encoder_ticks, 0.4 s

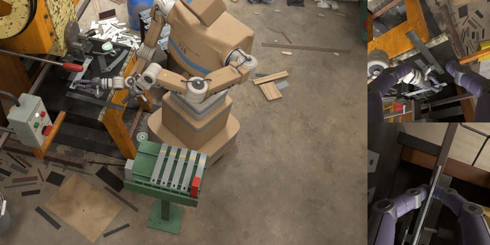R joints 24 5 -27 56 63 -4 7, 554 -428 40, 75 -66 -1, 19 21 96, 0, tips 0 -6 145, 0 7 146. L joints 100 -3 -84 67 -70 3 -14, 460 -65 176, 13 -45 -88, 99 11 9, 45, tips 0 31 146, 0 -31 146. Torso joints 321. Base. Camera 1111 885 1655, -42 -37 -83, -71 70 5
2321,2102,1740,2685,2765,2004,2124,0,0,-6,145,0,7,146,3185,2011,1096,2809,1253,2084,1892,45,0,31,146,0,-31,146,321,0,0,2048

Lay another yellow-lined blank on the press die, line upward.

2340,2128,1770,2606,2706,2055,2200,0,0,21,128,0,-32,117,3184,2012,1096,2811,1253,2084,1892,46,0,31,146,0,-31,146,321,0,0,2048
